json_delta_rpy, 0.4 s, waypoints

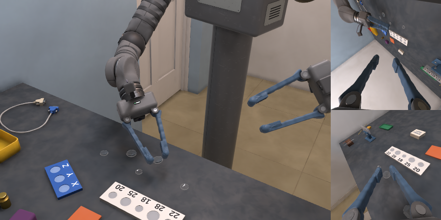R 571 212 865, 23 80 -55, 92 -36 -13, 23. L 451 401 1026, 76 -52 -38, 17 73 -66, 44. Camera 970 661 1389, -58 -61 -55, -73 69 0

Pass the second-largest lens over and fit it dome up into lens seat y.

{"right": {"position": {"x": 14.6, "y": -12.6, "z": 49.4}, "rotation": {"roll": 5.0, "pitch": 24.8, "yaw": -12.4}, "grip": 0.17}, "left": {"position": {"x": 12.2, "y": -15.2, "z": 0.0}, "rotation": {"roll": 22.0, "pitch": -11.7, "yaw": -17.6}}}
